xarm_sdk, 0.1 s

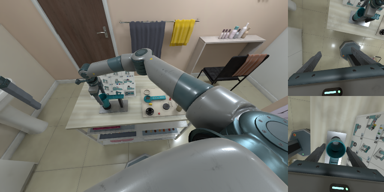R 668 86 973, 0 0 -100, 94 -33 0, 90. L 463 330 1274, 0 0 -100, 0 -100 0, 128. Base. Head -24 52. Camera 125 -28 1580, 56 -25 -79, -40 -91 0
right.set_servo_cartesian([667.5, 85.8, 972.9, 179.9, 0.1, 70.9])
right.set_gripper_position(600)
left.set_servo_cartesian([463.3, 329.7, 1274.5, 179.9, 0.1, 0.1])
left.set_gripper_position(850)
base.move(0.0, 0.0, 0.0)
head.move(-23.8, 51.9)

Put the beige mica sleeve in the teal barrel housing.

right.set_servo_cartesian([666.9, 85.1, 1003.7, 179.8, 0.0, 70.8])
left.set_servo_cartesian([463.2, 329.6, 1274.6, 179.8, 0.1, 0.1])
base.move(0.0, 0.1, 0.0)
